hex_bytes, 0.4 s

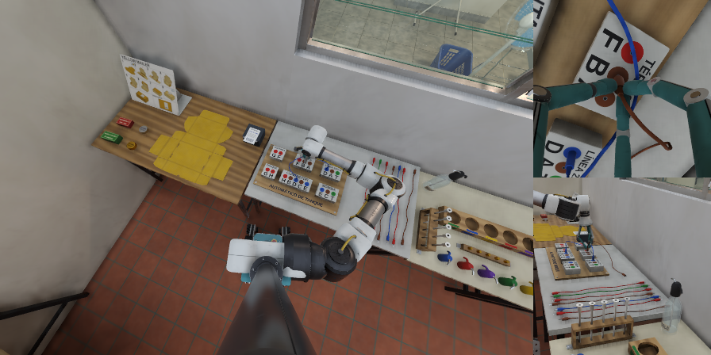R 238 1016 519, 4 99 11, 37 -11 92, 6, tips 0 -13 201, 6 4 200, -6 5 200. Base. Camera 1108, 0 93 36, 100 0 0

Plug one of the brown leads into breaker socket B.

8028017F78D97FD800FFF800800800800800800800800800800800800
